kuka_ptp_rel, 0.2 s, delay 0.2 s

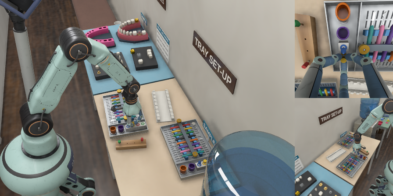R joints -17 23 120 -6 31 -42, 383 118 51, 0 -1 -100, 45 89 -1, 10, tips 0 -14 146, 11 6 146, -11 6 146. Torso joints 272. Base. Camera 319 -925 1168, 10 73 -67, 99 -15 -2

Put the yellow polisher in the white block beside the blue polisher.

GRIP(0.0)
